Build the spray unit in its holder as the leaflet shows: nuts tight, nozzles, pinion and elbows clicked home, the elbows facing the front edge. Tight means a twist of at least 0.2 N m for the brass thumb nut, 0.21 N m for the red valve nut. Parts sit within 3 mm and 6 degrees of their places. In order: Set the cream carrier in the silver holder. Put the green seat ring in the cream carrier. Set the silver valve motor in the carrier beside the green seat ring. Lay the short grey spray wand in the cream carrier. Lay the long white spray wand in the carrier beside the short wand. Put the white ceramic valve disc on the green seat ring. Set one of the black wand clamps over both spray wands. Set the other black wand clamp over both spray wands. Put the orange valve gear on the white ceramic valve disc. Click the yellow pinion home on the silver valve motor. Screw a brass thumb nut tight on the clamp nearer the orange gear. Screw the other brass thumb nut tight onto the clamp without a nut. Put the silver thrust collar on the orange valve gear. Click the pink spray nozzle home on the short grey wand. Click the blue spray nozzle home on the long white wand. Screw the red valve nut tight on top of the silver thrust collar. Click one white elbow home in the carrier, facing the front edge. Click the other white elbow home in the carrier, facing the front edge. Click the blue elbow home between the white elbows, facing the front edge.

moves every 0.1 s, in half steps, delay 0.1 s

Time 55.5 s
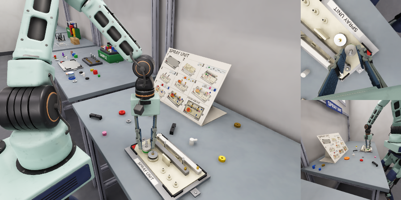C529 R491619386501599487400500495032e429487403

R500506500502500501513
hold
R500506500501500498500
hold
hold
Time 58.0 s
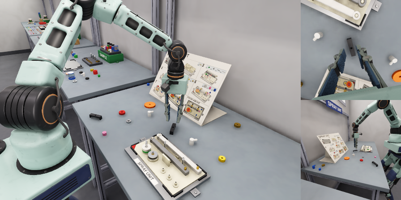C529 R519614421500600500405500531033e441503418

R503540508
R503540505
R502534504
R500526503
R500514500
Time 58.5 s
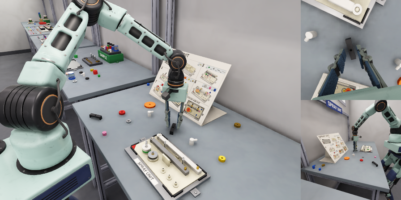C529 R520624423500600500405500531033e444507421

hold
hold
R500498500500500500468
hold
R500500500
hold
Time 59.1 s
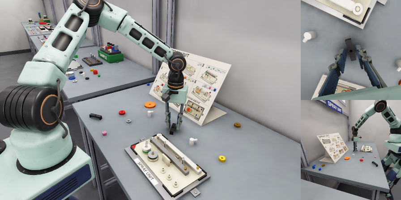C529 R520625423500600500405500531030e445508421

hold
hold
R500498500
R500482500
R500466500
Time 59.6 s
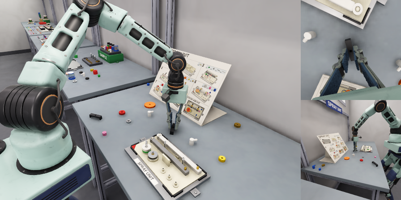C529 R520625423500600500405500531015e445508421

R500462500
R500468500
R500482500
hold
hold
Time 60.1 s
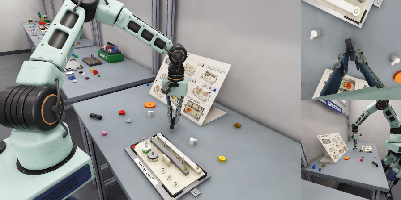C529 R520617423500600500405500531015e442504419

hold
R498478499500502500500e490496499
R495458490500506500500
R486456461500524500500
R475470431500544500500
R469488410500556500500
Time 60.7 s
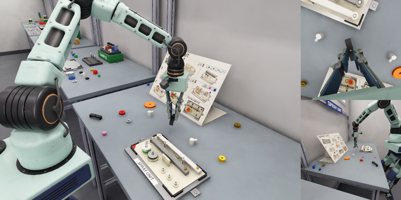C529 R519610419500600500408500539015e439501417

R466502405499560502500
R467510406499558502500
R469514413499552502500e496498499
R478520436499534502500
R489524464497516500500
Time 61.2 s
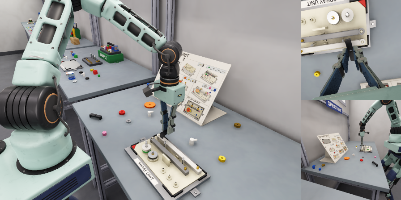C529 R510610394500600501440499580015e436496413

R495518485
hold
hold
hold
R500502497
R498504496
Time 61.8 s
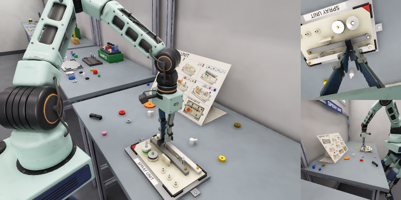C529 R508614389500600500445500584015e437497413

R500508497501500498500
R500510500
R500516500
R500520500
R500520500
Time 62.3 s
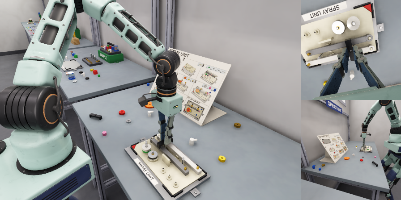C529 R508616389501600500445500584015e438497414

R502520501
R502520501
hold
hold
R500506500500500500510
